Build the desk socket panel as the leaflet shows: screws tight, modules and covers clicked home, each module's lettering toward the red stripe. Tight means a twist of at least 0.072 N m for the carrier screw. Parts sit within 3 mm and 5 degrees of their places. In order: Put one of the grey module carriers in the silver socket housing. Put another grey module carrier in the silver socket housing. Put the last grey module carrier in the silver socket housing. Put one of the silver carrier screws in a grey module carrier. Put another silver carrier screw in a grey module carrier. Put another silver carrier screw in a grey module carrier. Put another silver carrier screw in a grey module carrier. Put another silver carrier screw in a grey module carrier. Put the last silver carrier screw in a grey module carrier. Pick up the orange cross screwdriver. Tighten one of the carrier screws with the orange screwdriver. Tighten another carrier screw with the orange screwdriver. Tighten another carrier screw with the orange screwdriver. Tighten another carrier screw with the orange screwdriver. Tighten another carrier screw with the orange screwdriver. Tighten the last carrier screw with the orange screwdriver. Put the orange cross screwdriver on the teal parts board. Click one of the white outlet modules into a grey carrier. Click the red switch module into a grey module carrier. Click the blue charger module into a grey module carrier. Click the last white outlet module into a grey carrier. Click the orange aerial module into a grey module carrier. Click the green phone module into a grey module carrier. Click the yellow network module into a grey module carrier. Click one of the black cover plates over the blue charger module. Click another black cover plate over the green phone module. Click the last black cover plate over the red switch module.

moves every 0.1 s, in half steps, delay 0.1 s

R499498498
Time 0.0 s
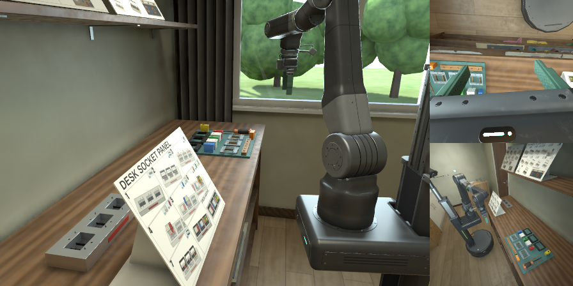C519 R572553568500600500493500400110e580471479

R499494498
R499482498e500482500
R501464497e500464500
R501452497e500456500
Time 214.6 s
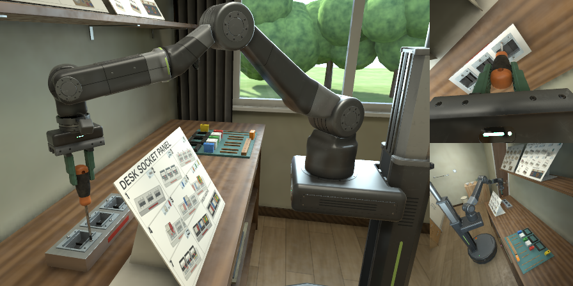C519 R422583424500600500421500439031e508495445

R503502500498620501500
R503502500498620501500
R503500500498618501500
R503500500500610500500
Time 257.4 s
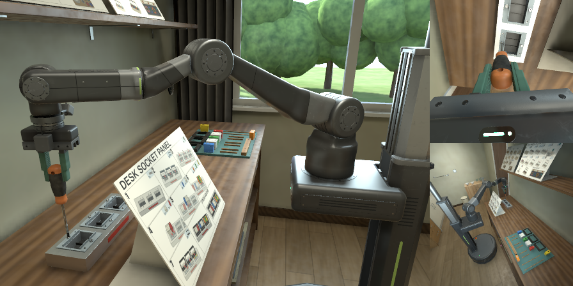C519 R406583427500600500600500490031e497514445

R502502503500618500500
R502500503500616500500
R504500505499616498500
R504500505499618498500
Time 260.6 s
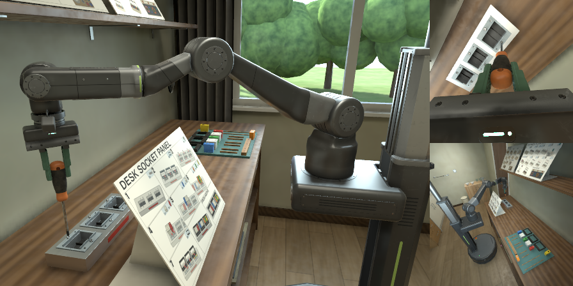C519 R406582428500600500421500439031e497513446

R500496500500382500500
R502498499500384500500
R503498500500384500500
R503498500500384500500
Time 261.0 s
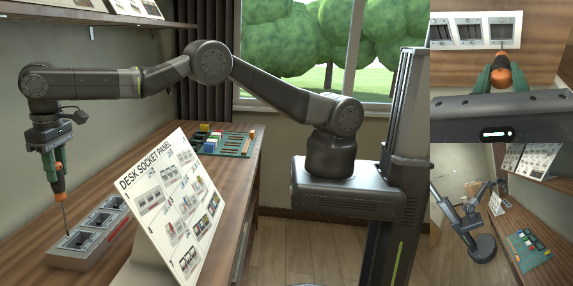C519 R406582427500600500498500400031e497514445

R503496500500384500500
R504496499498382501500
R504498499498382501500
R504498502501384502500
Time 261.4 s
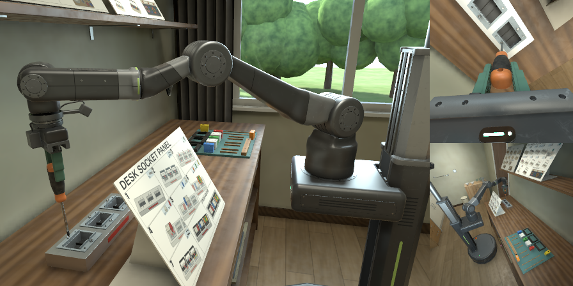C519 R406582427500600500576500435031e497514445

R503498500501384502500
R504496499500382500500
R506498501500382500500
R506498501500384500500
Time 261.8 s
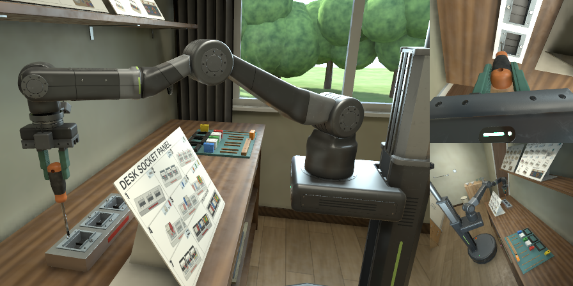C519 R406582427500600500598500519031e497514445

R504498502498392501500
R504502502498432501500
R504508502500484500500
R503506500500538500500
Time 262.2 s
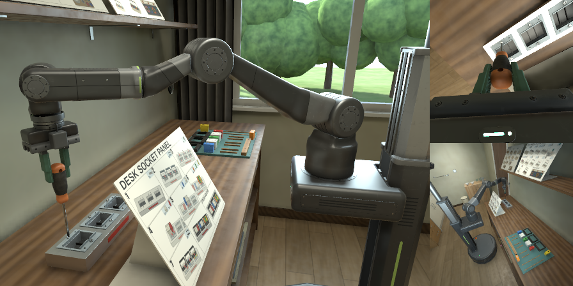C519 R406582427500600500561500579031e497513445

R501502502500578500500
R501500502500594500500
R501500502500598500500
R502500503500598500500
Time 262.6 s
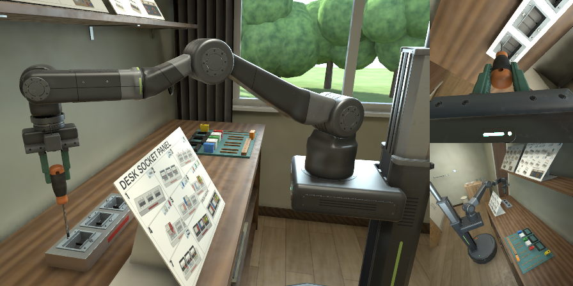C519 R406583426500600500590500543031e497514445

R502500503500598500500
R501500504499598498500
R501500504499598498500
R502500503500598500500
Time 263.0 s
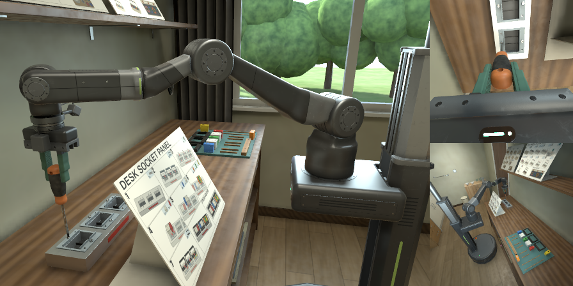C519 R406583427500600500595500470031e497514445

R504500502500598500500
R502500503500598500500
R502500503499590498500
R502500503499556498500
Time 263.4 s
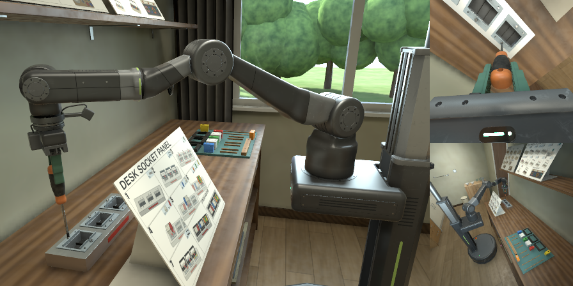C519 R406583427500600500550500413031e497514445

R504500502500520500500
hold
hold
R502500503499534498500
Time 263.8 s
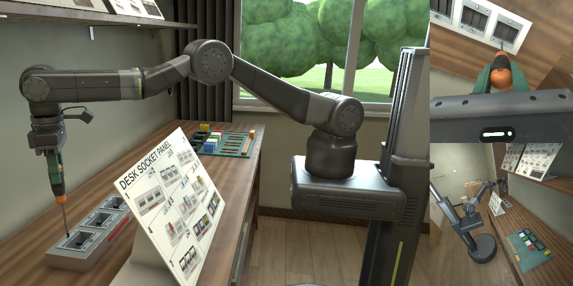C519 R406583427500600500526500404031e497514445

R502500503499568498500
R504500502500578500500
R504500502500574500500
R504500502500546500500
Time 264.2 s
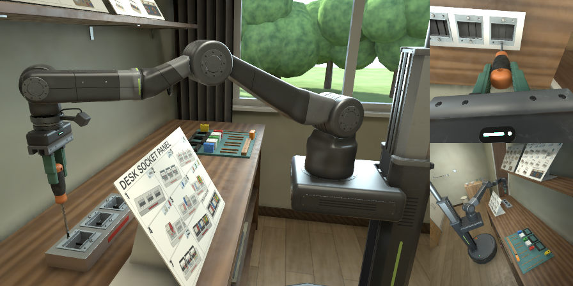C519 R406583427500600500487500401031e497514445

R502500503500516500500
hold
hold
R504500502500534500500
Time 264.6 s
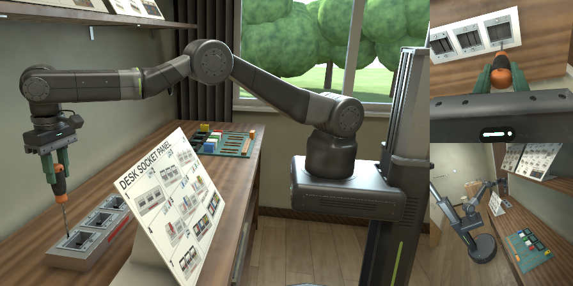C519 R406583427500600500467500406031e497514445

R504500502500568500500
R504500502500580500500
R504500502500576500500
R504500502500548500500
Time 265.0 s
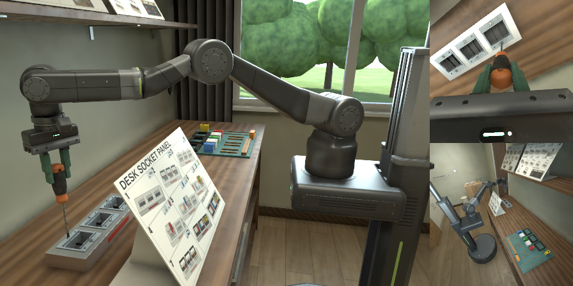C519 R406583427500600500433500426031e497514445

hold
R502500503
hold
hold
R502496503500498500500
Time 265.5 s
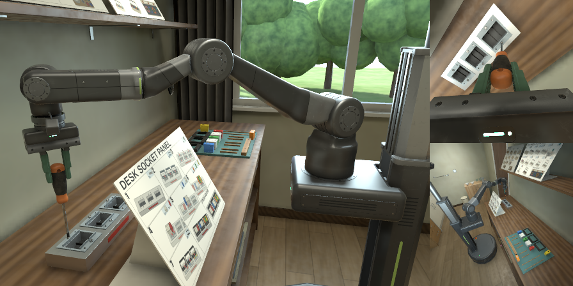C519 R406583428500600500419500441031e497514446

R502492503500490500500
R502482503500482500500
R502474503500472500500
R502480506498442501500
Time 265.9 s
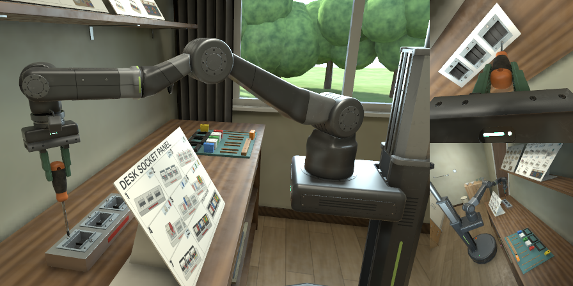C519 R406581428500600500425500433031e497513446

R503492510500412500500
R506496518500398500500
R508496527500396500500
R508496534500396500500
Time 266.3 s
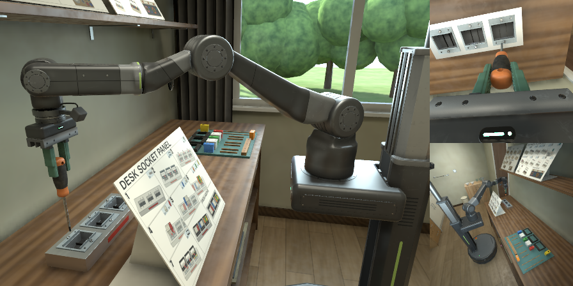C519 R407579431500600500492500400031e498510448

R511498537500394500500
R512498542500394500500
R513496543500396500500
R513496543500396503500
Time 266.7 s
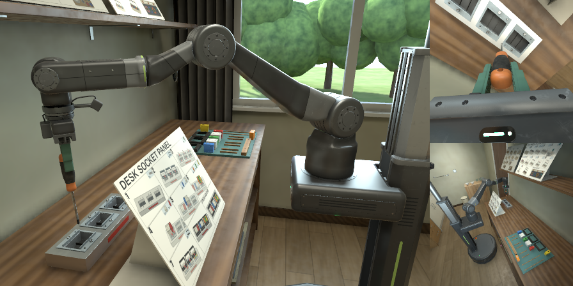C519 R408580439501600500558500418031e499506451

R512498542498394501500
R512496539500394500500
R510498533501396502500
R509496526501396502500
